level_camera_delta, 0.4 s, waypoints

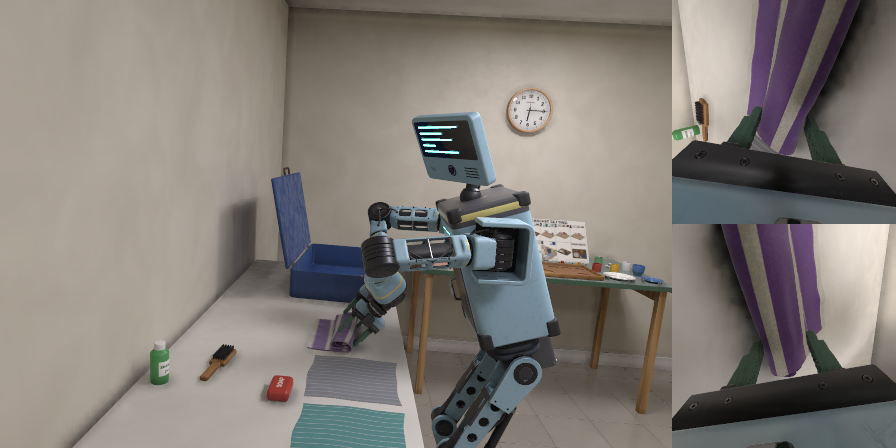R 103 622 1713, -64 77 6, -76 -64 6, 60. L 82 624 1536, -64 77 4, 77 64 -5, 60. Base. Camera 662, 1 16 99, 100 -6 0

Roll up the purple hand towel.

R495504501499500501440 L495504500500500500440 B500500500
